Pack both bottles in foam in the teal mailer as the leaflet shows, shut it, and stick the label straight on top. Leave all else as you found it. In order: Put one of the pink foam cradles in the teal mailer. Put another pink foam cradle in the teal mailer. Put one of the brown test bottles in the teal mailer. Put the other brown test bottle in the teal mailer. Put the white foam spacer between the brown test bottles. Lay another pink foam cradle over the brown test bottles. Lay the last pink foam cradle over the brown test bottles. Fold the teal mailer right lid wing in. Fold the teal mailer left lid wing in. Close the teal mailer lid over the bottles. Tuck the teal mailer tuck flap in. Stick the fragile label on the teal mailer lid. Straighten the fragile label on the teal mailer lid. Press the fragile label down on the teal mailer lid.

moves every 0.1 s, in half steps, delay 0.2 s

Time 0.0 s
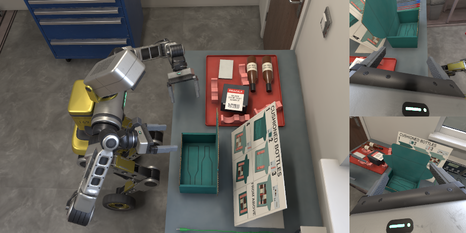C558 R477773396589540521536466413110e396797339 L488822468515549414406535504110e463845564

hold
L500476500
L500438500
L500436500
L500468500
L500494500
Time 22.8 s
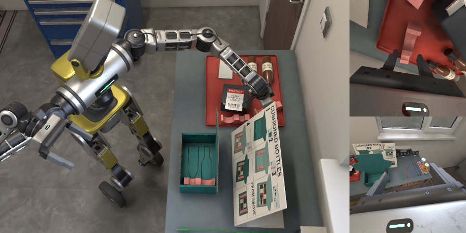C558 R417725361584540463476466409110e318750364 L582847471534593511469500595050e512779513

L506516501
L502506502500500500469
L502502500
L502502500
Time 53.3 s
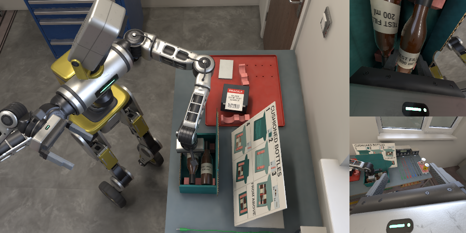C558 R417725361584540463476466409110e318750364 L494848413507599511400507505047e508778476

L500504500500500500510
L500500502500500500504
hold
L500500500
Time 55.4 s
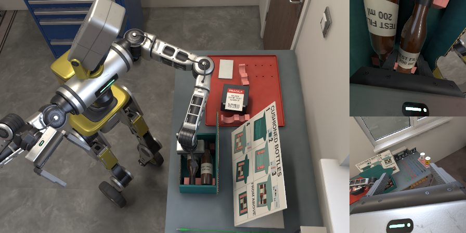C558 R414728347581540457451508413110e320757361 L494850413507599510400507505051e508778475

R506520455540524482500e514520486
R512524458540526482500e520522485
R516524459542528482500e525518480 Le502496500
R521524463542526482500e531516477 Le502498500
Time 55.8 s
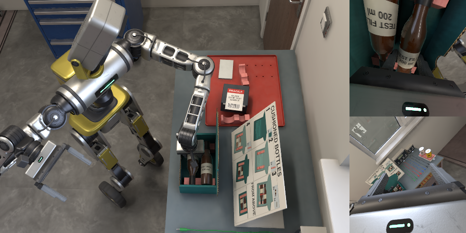C558 R415732338579542455441535428110e323762358 L494850413507599510400507505051e508778475

R527524466540528482500e533510477
R534526469538526486500e539506476 Le502496498
R546526479533522489500e545502475
R572526496520510497500e566498466 Le500500500
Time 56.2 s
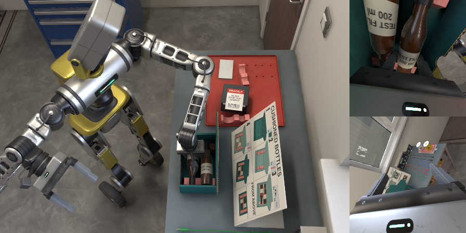C558 R421737331576546454435561454110e330765353 L494850413507599510400507505051e508777475

R609532525503490506500e585494461 Le500500500
R627532553484474514500e598496466
R628528573474464516500e605494471 Le500502500
R619526584470462516500e600490480 Le500502500
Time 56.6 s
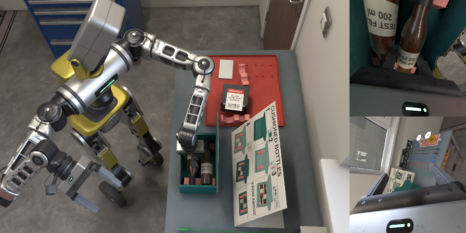C558 R445744337576551460435558450110e348764346 L494850413507599511400507505051e508777475

R608524592468462517500e599490488
R596522595468464515500e594482497
R584520595467466513500e583480502
R574520592467468511500e578482507
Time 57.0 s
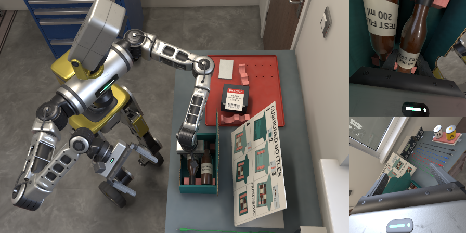C558 R465749354579552468445539426110e369761343 L494850413507599511400507505051e508778475

R563520586471470508500e568484510
R552518579473474508500e563484513
R541514573475476506500e555486514
R533514564479480505500e544484514
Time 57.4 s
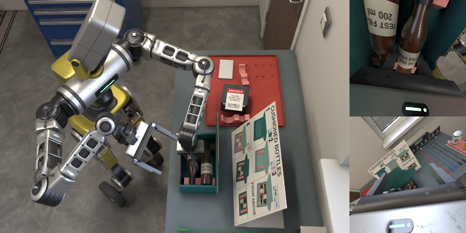C558 R480753375582551474463514408110e385757345 L494850413507599511400507505051e508778475

R525512551482484503500
R518508538486488502500
R510506525492492501500
R506504513496496501500
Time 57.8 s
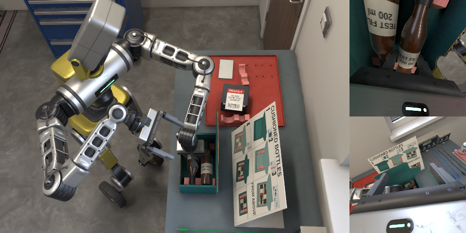C558 R485755384584550477472502404110e393755348 L494850413507599511400507505051e508777475

hold
hold
L498472500
L496444501
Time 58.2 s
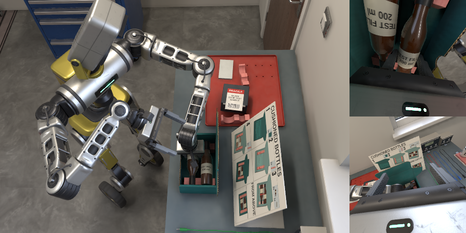C558 R486756386584550478474500403110e394755348 L494850413507599511400507505051e508777475

L496430501
L495432505
L487434520
L475440538
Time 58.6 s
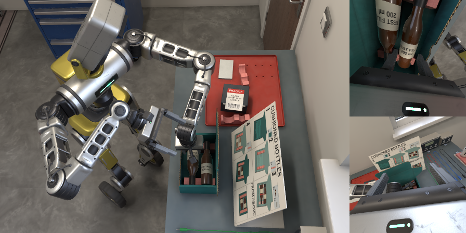C558 R485756386584550478474500403110e394755348 L493837414507599510400507505051e509771477

L462454562
L455466577
L450474586
L450474586
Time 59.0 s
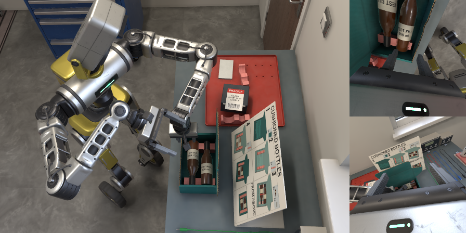C558 R485756386584550478474500403110e394755348 L486826426508599510400507505051e512766485

L450474586
L453476581
L471486551
L489496520
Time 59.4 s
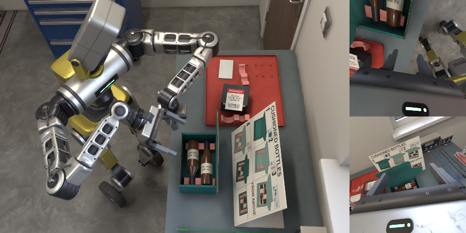C558 R485756386584550478474500403110e394755348 L474820445508599510400507505051e514764496

hold
hold
hold
B500500495
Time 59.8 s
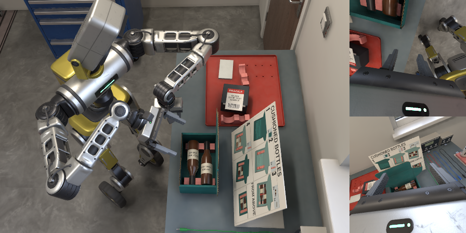C558 R485756386584550478474500403110e394755348 L474820446507599510400507505051e514764498

B500500485
B500500474
R498500498 L500500498 B500500464
L500500498 B500500454
R498500498 B500500445
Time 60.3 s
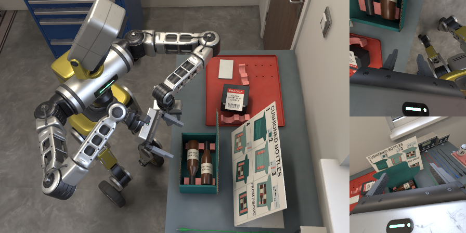C558 R481756381582550473469500405110e386755349 L473820442508599510401507510051e516764489

B500500438
B500500432
L499500498 B500500426
B500500422
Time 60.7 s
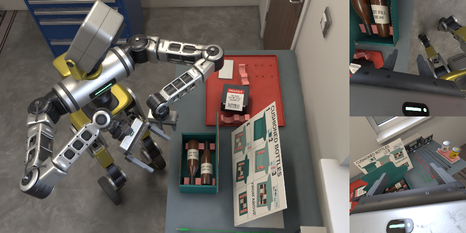C558 R462756366576550458451500413110e364755352 L466820427510599508405507530051e517764467

B500500420
B500500419
B500500420
B500500422
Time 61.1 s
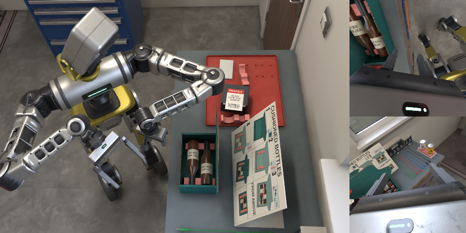C558 R440756354565550443434500425110e338755362 L456820413511599506413507549051e514764438

B500500426
B500500431
B500500437
B500500444
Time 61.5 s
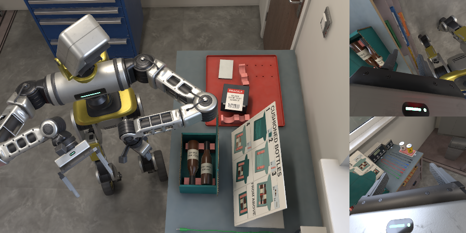C558 R409756346549550428417500444110e316755378 L440820399512599503428507569051e504764412

B500500453
L502500501 B500500463
B500500473
R503500499 B500500483
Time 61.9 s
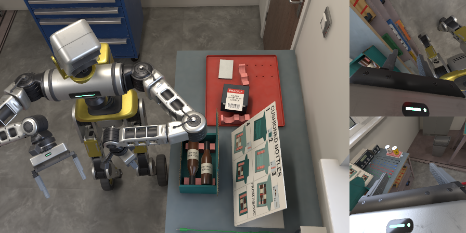C558 R393756345539550423411500455110e304755390 L430820394513599502438507578051e495764397

L502500501 B502500493
B511500499
B526500501
B541500500
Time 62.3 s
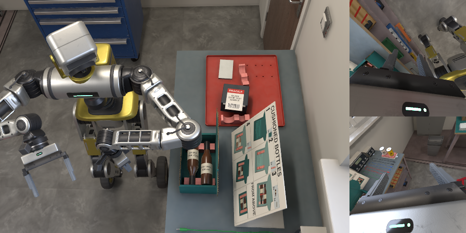C558 R388756345536550421409500459110e301755391 L428820392513599501441507580051e493764392

R500504493502500501500 B549500500
B547500500
B536500500
B520500500
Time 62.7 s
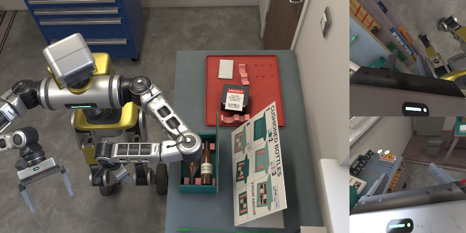C558 R388756327535550421409500459110e301754372 L427821374513599501441507580051e493764374

B505500502
B498500508
B498500515
B499500523
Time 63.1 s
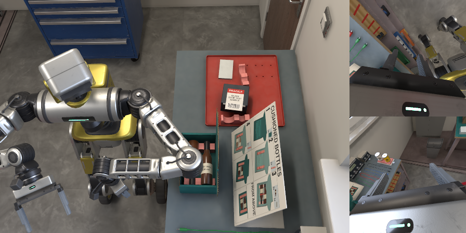C558 R388756320536550421409500459110e302754366 L428820367513599501441507580051e493764370

R502502497 B500500531
B501500539
B501500546
R501500498 B500500552
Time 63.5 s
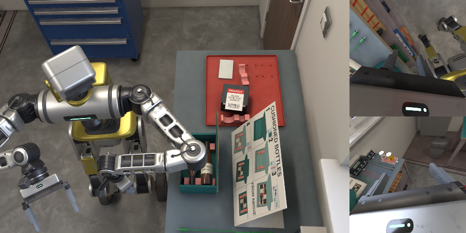C558 R398756320542550424412500452110e309754359 L433820371513599502435507575051e499764379

L502500501 B500500558
B500500563
R501500501 B500500568
B500500573
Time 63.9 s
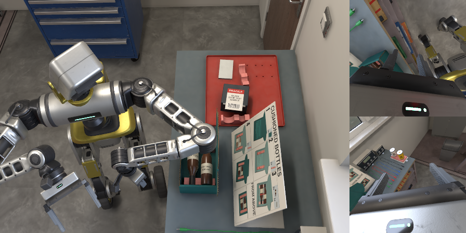C558 R418756323553550432421500438110e325754345 L445820378512599504423507564051e509764398

R501500502 B500500577
B500500580
B500500582
B500500584
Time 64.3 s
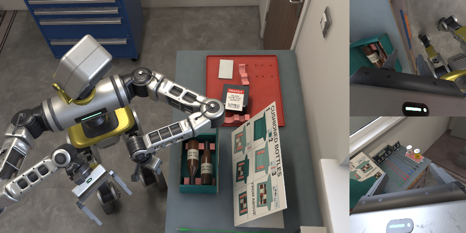C558 R447756332569550447439500421110e349754332 L459820392511599507410507543051e516764425

B500500585
B500500585
B500500584
B500500583
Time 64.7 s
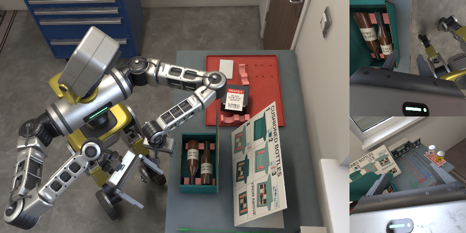C558 R473756349580550466461500408110e378754325 L470820410509599509402507519051e517764456

B500500581
B500500578
B500500575
B500500571
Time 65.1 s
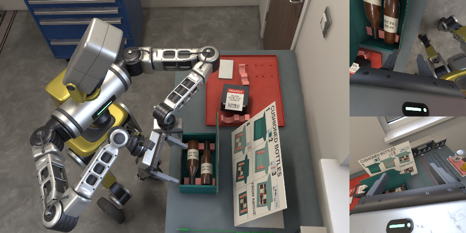C558 R491756368585550484481500402110e407754324 L475820427506599511400507498051e510764485

B500500566
B500500560
B500500554
R500500498 B500500548
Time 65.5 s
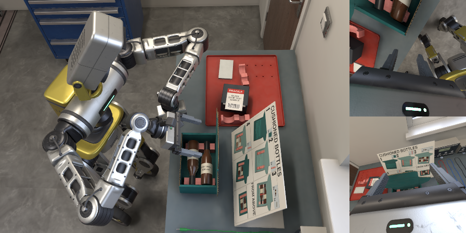C558 R505756390586550502502500400110e430754329 L476820444504599512403507477051e499764507

B500500542
B500500535
B500500527
R499500498 L501500498 B500500519
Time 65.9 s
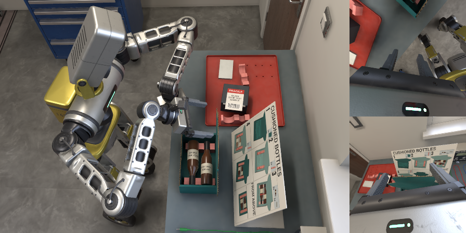C558 R511756407585550515517500401110e444754335 L475820457502599512407507463051e490764520

B500500511
hold
hold
hold
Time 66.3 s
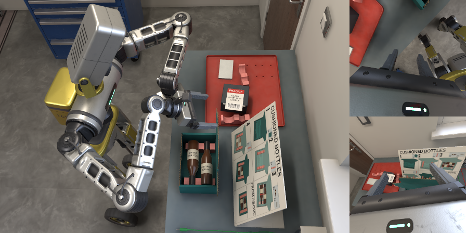C558 R513756411585550518521500402110e448754336 L475820460502599513409507459051e487764523

E488500
E464500
E438500
E425500
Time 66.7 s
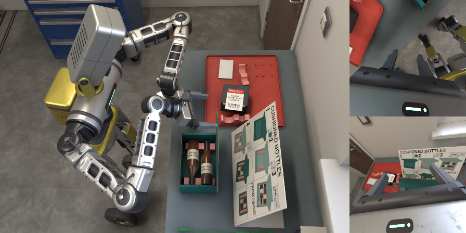C558 R512756411585550518521500402110e448754336 L475820459502599513409507459051e487764523

E435500
hold
hold
hold
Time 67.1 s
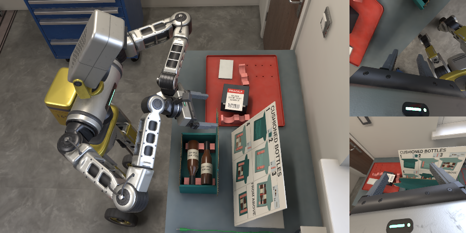C558 R512756411585550518521500402110e448754336 L475820459502599513409507459051e487764523

hold
hold
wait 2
L512504518502484498500
L525508534502468494500
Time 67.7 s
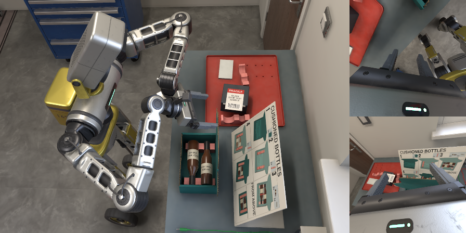C558 R512756411585550518521500402110e448754336 L475820460502599513409507459051e487764523

R500500502 L529512540502462494500
L529512540502462494500
L529510540504462494500
L529510540504462492500
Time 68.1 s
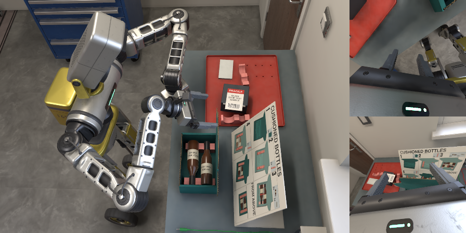C558 R512756411585550518521500402110e448754336 L480823467502599515422511438051e484765531

L529512540502462492500
L529512540502462492500
L529510538502462494500
L529510538504462492500
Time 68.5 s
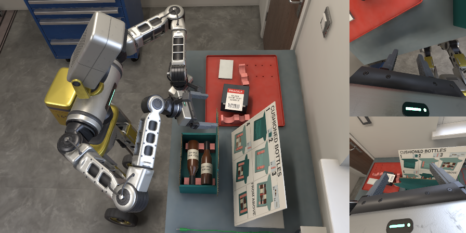C558 R512756411585550518521500402110e448754336 L486825476503598517444516419051e479766538

L529510540504462492500
L529510540502464492531
L529512540502464492500
L531512538502462490500
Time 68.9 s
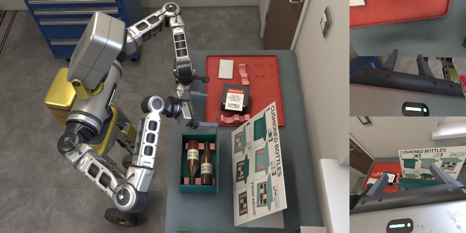C558 R512756411585550518521500402110e448754336 L493827484503598520469520407069e475767543

L531510538504462490500
L531510538504464492500e488494514
L531510536502464492500
L533508536502462490500
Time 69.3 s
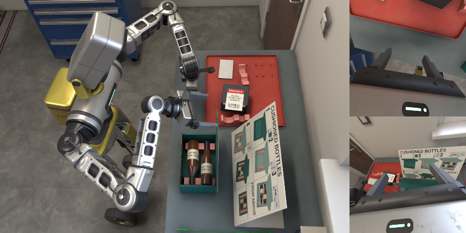C558 R512756411585550518521500402110e448754336 L500830493503597523501523403082e472767547

L535510535502462490500
L536510533502464488500
L534508531502464488500
L534508531502464490500
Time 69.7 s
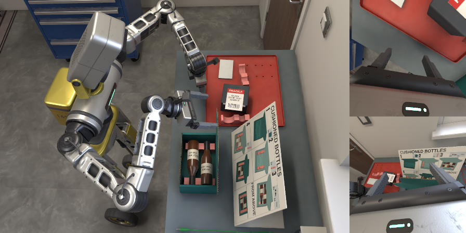C558 R512756411585550518521500402110e448754336 L507832500504597525529523407082e470768548

L536508533502464490500
L536510533504462488500
L536510533504462488500
L536508531502464488500
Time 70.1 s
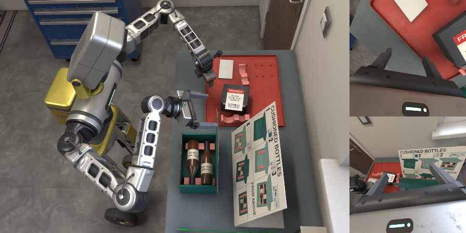C558 R512756411585550518521500402110e448754336 L514834507504596528553522418082e469769549

L536508531502464488500
L536508531502464488500
L536510531502464488500
L536510531502464486500
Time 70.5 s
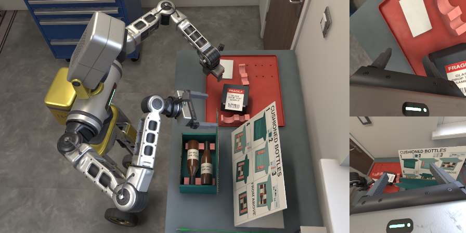C558 R512756411585550518521500402110e448754336 L523836515504595531577516438082e470770548

L536508531502464486500
L536508533502464486500
L534508533502464488500
L534510531502466488500e510496490
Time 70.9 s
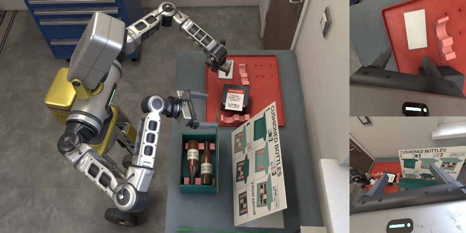C558 R512756411585550518521500402110e448754336 L530837521505594533590510458082e471771547

L536508531502466486500e512498488
L534506531502466486500
L520506520502478492500
hold
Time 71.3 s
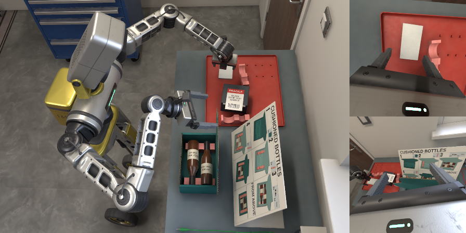C558 R512756411585550518521500402110e448754337 L538839528505593535599500485082e474771544

L500500500
hold
L500504502
L502524510
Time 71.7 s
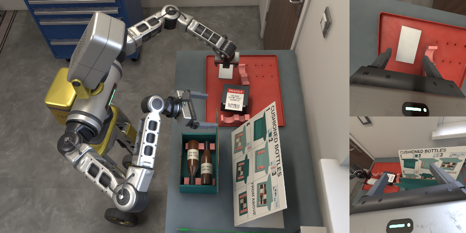C558 R512756411585550518521500402110e448754337 L538840528505593536599500487082e474772543

L502548520
L502556522
L502552520
L502540514
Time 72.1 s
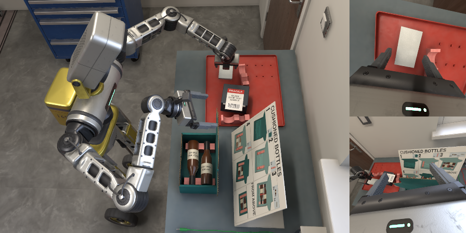C558 R512756411585550518521500402110e448754337 L538848532504593536599501487082e474775543

L502526510
L502514506
L500506502500500498479
L500504500
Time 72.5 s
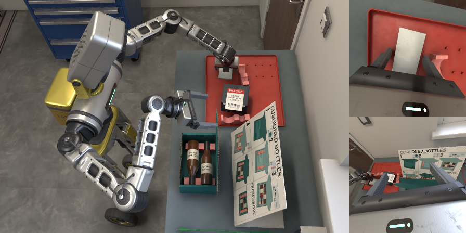C558 R512756411585550518521500402110e448754337 L539854534505593536599500486082e475777542

hold
L500502502
hold
hold
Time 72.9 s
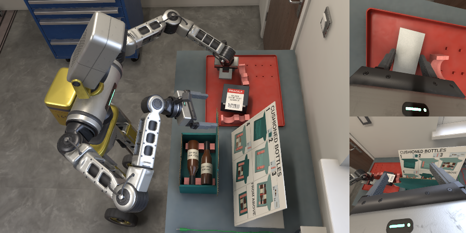C558 R512756411585550518521500402110e448754337 L539854534505593536599500486062e474777542

R496506508488490498500 L500472502
R490512514474480496500 L500442500
R484516516468476494500 L500426498
R484516516470476494500 L498430496498498502500
R486516516470476496500 L490432480490494502500
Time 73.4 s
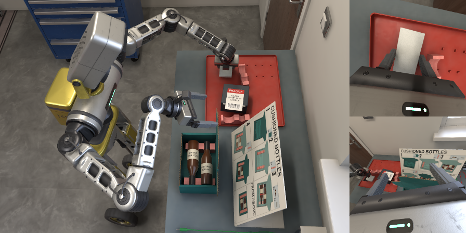C558 R511758414584551520531485406110e448754336 L539845534505593536599500486062e473774545

R488516516470476496500 L477438458482492502500
R486516516470476494500 L463452441476486502500
R486516516470476494500 L457470429470484502500
R486516516470476494500 L455478425468482502500e484490516
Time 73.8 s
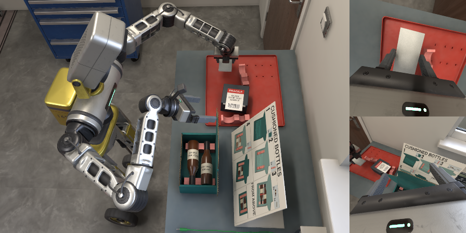C558 R508761417582553523545466417110e448753337 L535833528503596527600500491062e470770548

R486516516470476494500 L455478423466482503500
R486516516470476494500 L455476421466482503500
R486516516470476494500 L455476421466482505500
R486516516470476494500 L455476421466482507500
